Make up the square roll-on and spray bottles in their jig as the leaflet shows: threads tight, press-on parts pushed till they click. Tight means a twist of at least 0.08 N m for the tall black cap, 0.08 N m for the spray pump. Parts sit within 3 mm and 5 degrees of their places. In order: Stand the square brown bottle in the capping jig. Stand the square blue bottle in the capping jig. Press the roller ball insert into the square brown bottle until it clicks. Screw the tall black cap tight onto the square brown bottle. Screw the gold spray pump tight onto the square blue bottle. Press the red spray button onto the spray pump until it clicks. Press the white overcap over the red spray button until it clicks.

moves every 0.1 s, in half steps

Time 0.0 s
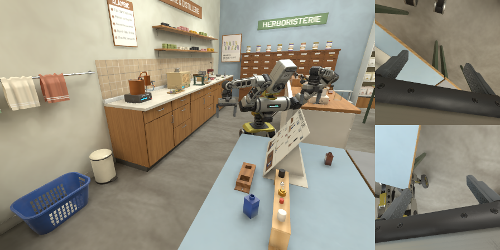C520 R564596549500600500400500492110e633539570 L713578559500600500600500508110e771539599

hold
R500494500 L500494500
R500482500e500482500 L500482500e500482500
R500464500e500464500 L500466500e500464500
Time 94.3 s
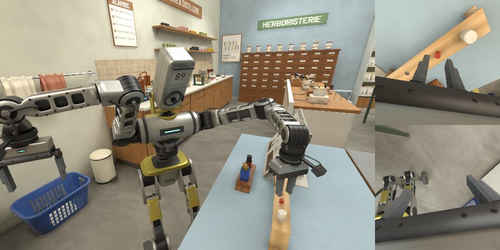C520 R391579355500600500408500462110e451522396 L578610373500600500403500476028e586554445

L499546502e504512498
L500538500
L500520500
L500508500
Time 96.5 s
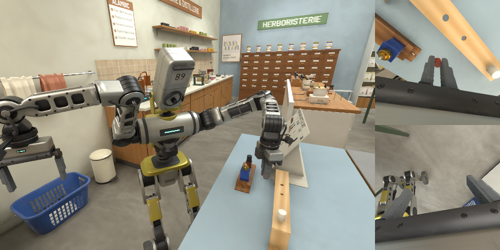C520 R391579355500600500408500462110e451522396 L571608397500600500513500401013e592548466

L483490555500410500500e512514545
L483488555500410500500
L483490555502410501500
L483490555502412501500
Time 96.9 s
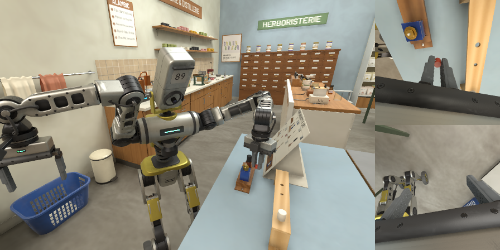C520 R391579355500600500408500462110e451522396 L567605409500600500572500431013e594551476

L485490556502412501500e503508546
L484494553502410501500e502510543
L484498549500412500500e505522538
L488506539500416500500e506528529
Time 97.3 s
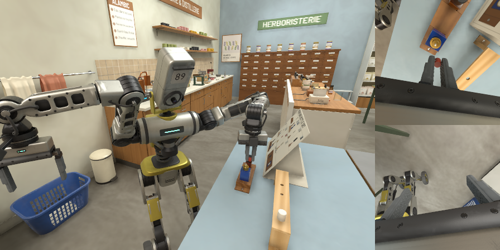C520 R391579355500600500408500462110e451522396 L564604421500600500600500490013e595555486

L491514530502424501500e504520521
L495516516502452501500
L497516505500480500500
hold
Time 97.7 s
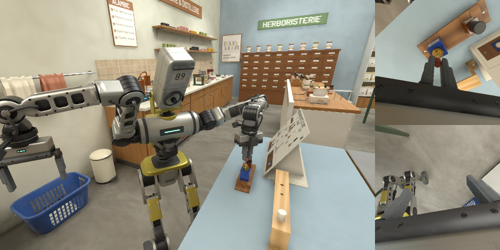C520 R391579355500600500408500462110e451522396 L563607425500600500596500528013e596558489

hold
hold
L502512501
L503524502
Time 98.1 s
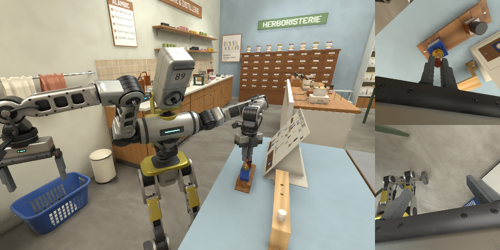C520 R391579355500600500408500462110e451522396 L563608425500600500596500528013e596558489

L502524501
L501518498
L500518500
L502520501e503514499
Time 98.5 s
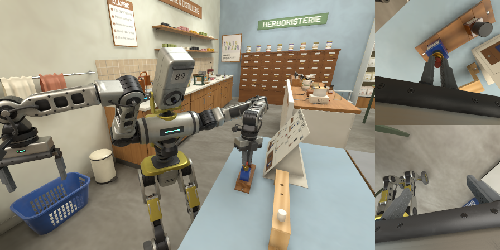C520 R391579355500600500408500462110e451522396 L563613425500600500596500528013e596560489

Le503512499
hold
hold
L502502501
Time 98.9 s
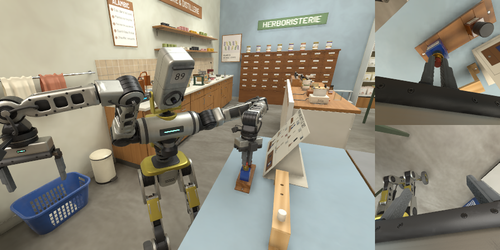C520 R391579355500600500408500462110e451522396 L563613425500600500596500528013e597561489

L502492501
hold
L500494500
hold
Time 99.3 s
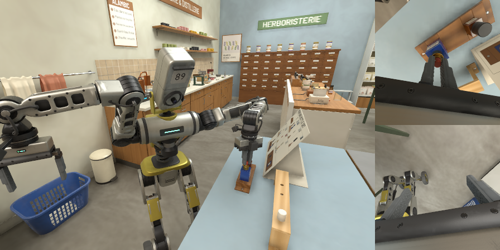C520 R391579355500600500408500462110e451522396 L563612425500600500596500528013e597561489

hold
L500504500
L500508500500500500515
L500506500
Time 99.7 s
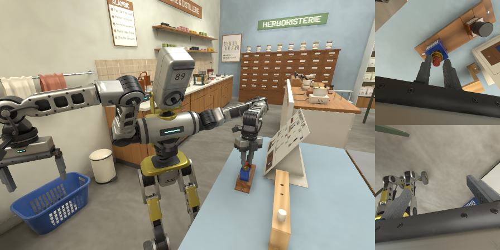C520 R391579355500600500408500462110e451522396 L563613425500600500596500528024e597561489

hold
hold
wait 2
L500476493
L502456480500500500503
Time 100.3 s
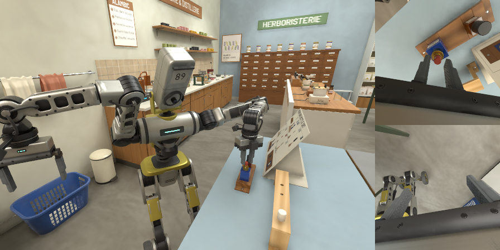C520 R391579355500600500408500462110e451522396 L563609424500600500596500528029e597560488

L506460443
L510476410
L512488395
L511494392500500500504e479462408
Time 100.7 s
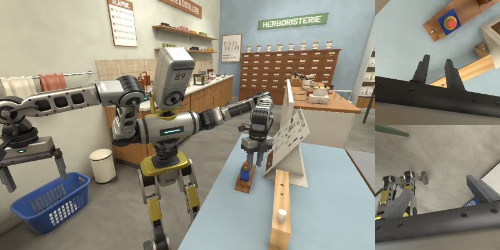C520 R391579355500600500408500462110e451522396 L565605405500600501596500528035e594552473

L513496391e473468409
L513496391498500499503e469480409
L513496391e466492409
L513496391e460498408
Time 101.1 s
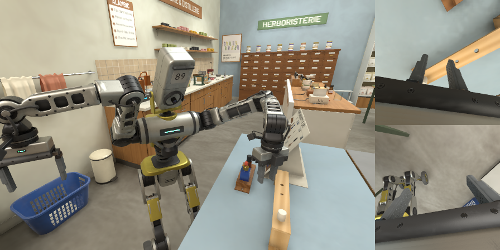C520 R391579355500600500408500462110e451522396 L568603381500600501596500528038e587547453

L514498392e453504408
L514500396498500499504e449512411
L510510410
L510520429
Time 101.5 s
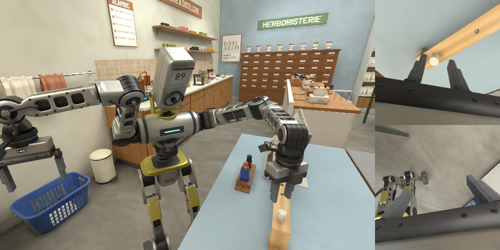C520 R391579355500600500408500462110e451522396 L570604360500600501596500528042e576549433

L508522460
L504520486
hold
L502504501
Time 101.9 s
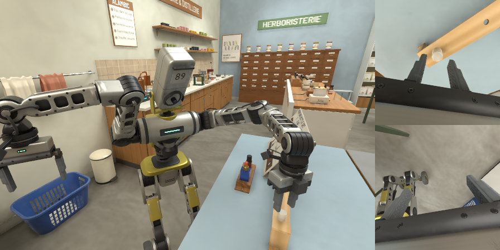C520 R391579355500600500408500462110e451522396 L570608357500600500596500528042e573553429

hold
hold
L500520500500500500496
L497538501
L499544502
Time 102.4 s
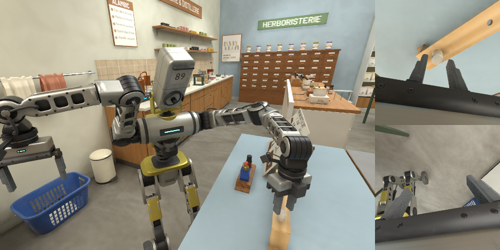C520 R391579355500600500408500462110e451522396 L570611357500600500596500528038e574554429

L500538500
L500524500
hold
hold
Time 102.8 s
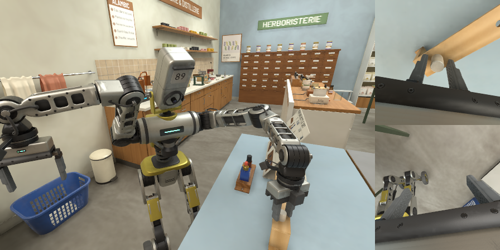C520 R391579355500600500408500462110e451522396 L570617357500600500596500528038e575557428

L500500500500500500476
hold
hold
hold
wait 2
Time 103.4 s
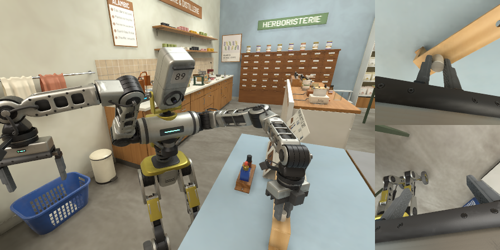C520 R391579355500600500408500462110e451522396 L570617357500600500596500528023e575557428

L497478512e503480511
L496460530
L493458561
L493470589
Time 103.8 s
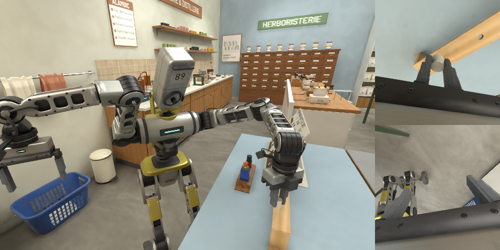C520 R391579355500600500408500462110e451522396 L569611364501600500596500528023e579551435

L490476601e547474589
L487480607e541480590
L487482607e536490592
L490482606e531500591
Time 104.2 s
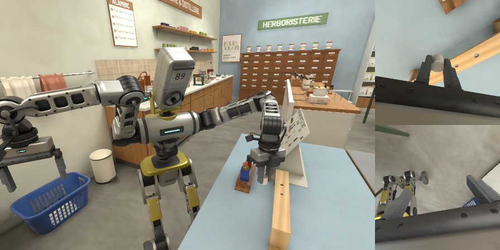C520 R391579355500600500408500462110e451522396 L567606386500600499596500528023e589547455

L490484606e528508589
L489484608e523514589
L487484607
L488486605
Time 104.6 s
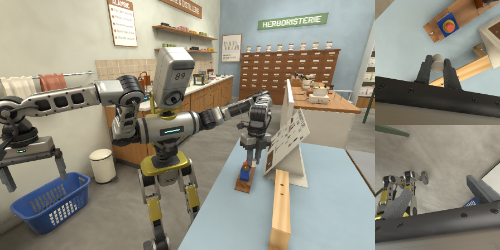C520 R391579355500600500408500462110e451522396 L564603409500600499596500528023e594551476

L490498590
L494510569
L496516537
L499516513
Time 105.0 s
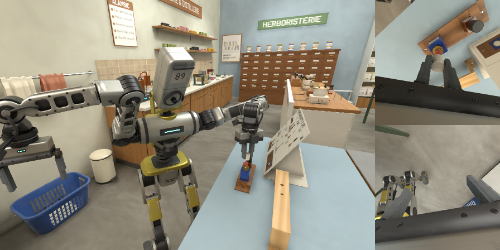C520 R391579355500600500408500462110e451522396 L563604425500600500596500528023e596558488

L501512503
L500504500
hold
hold
L501508498
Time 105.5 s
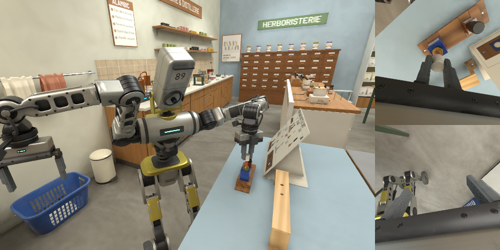C520 R391579355500600500408500462110e451522396 L563605425500600500596500528023e596559488

L502516501
L502522501
L500526500
L500528500
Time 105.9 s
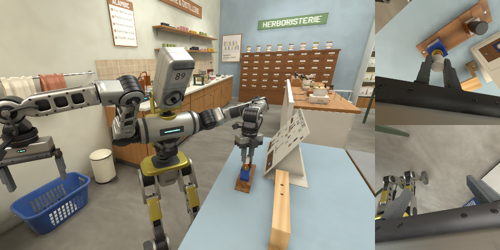C520 R391579355500600500408500462110e451522396 L563609425500600500596500528023e597561488

L500526500
L500520500
L500516500
L500514500
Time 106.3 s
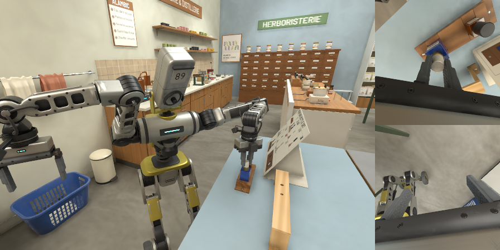C520 R391579355500600500408500462110e451521396 L563614425500600500596500528023e597562488

L500518500
hold
hold
L502504501e498494503
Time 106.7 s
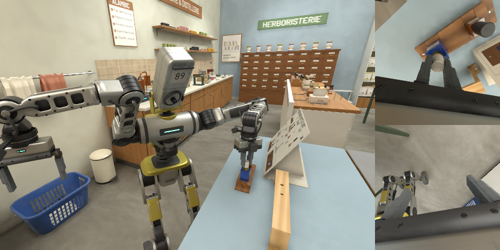C520 R391579355500600500408500462110e451521396 L563614425500600500596500528023e597562488

L502492501
L500490500
hold
hold
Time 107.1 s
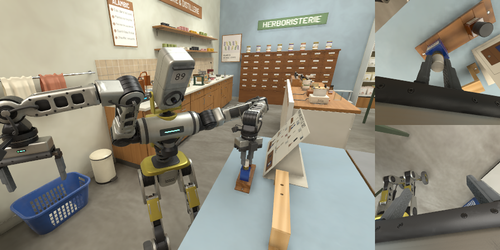C520 R391579355500600500408500462110e451522396 L563613425500600500596500528023e597561488

hold
L500504500
L500508500500500500515
L500506500
L500502500
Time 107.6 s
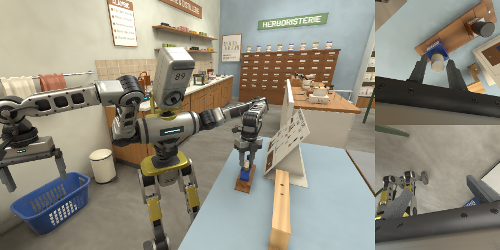C520 R391579355500600500408500462110e451522396 L563614425500600500596500528038e597561488

hold
L500496500
L500476500
L499454502500500500503
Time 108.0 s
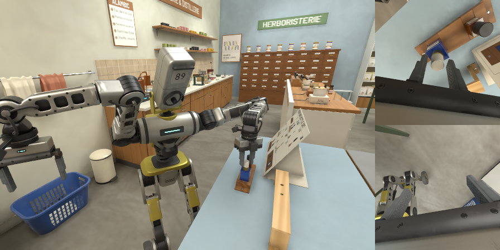C520 R391579355500600500408500462110e451522396 L563613425500600500596500528038e597561488

L491432515
L483422532500500500506
L471428552
L463442564500500500503
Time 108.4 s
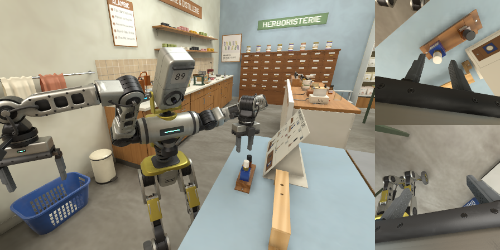C520 R391579355500600500408500462110e451522396 L559596431500600500596500528047e596558491

L469458556
L479472539
L488486521
hold
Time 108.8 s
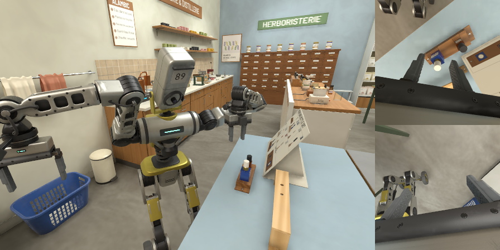C520 R391579355500600500408500462110e451522396 L554589440500600499596500528050e595559495

hold
hold
hold
hold
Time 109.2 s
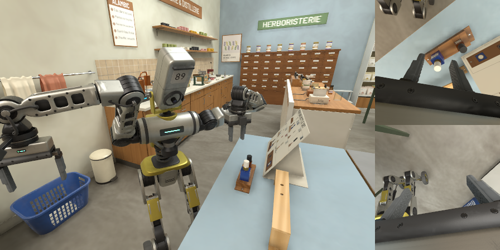C520 R391579355500600500408500462110e451522396 L554589440500600500596500528050e595559495

hold
hold
hold
hold
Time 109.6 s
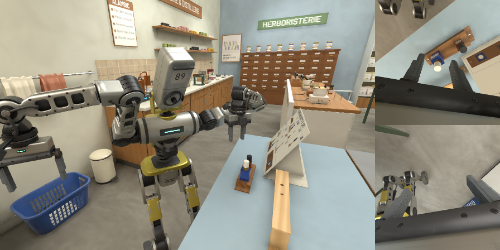C520 R391579355500600500408500462110e451522396 L554589440500600500596500528050e595559495

done
